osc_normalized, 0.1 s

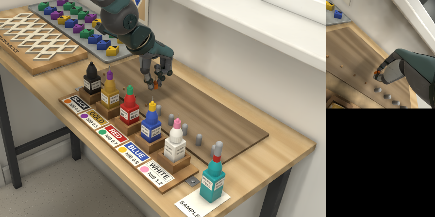R 677 87 68, 1 0 -100, 99 12 1, 2, tips 15 34 124, 16 58 125, 6 44 68. Camera 206 -633 606, 46 67 -58, 84 -53 6

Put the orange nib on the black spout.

[-0.148, 0.106, 0.078, 0.007, 0.011, 0.054, 1.00, 0.000, 0.000, 0.000, 0.000, 0.000, 0.000, 0.000, 0.001, -0.011]
